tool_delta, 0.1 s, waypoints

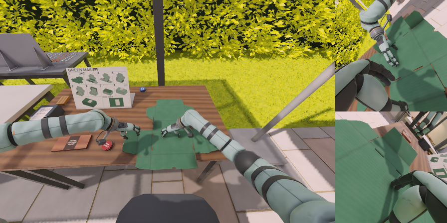R 20 607 367, -3 100 1, -100 -3 7, 81, tips 13 -11 102, 18 89 104, 3 90 105. L -186 513 311, 5 100 3, -92 6 -40, 44, tips 13 -11 105, 18 -68 105, 3 -68 105. Base. Head 0 42. Camera 619, 0 73 69, 100 0 0

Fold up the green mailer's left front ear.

R501499512502501501492t498505501i500500500m500496502 L561525506526498492501t500500500i500500500m500500500 B500499500 E495498
